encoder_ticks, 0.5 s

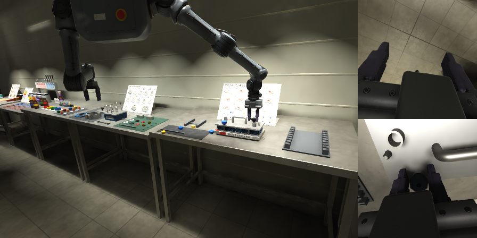R joints -19 48 20 43 -57 -24 -130, 142 -707 104, -1 -1 -100, 48 88 -1, 35. L joints -12 2 13 114 19 -104 -48, 341 361 259, 0 0 -100, -29 -96 0, 94. Torso joints 761. Base. Camera -1034 -328 505, 95 6 -30, 4 -100 -8
1834,2596,2279,2541,1404,1779,573,35,1912,2071,2193,3348,2266,867,1504,94,761,0,0,2048

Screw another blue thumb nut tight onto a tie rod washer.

2022,2627,2189,2326,1417,1791,467,34,1909,2071,2193,3350,2266,867,1504,94,761,0,0,2048
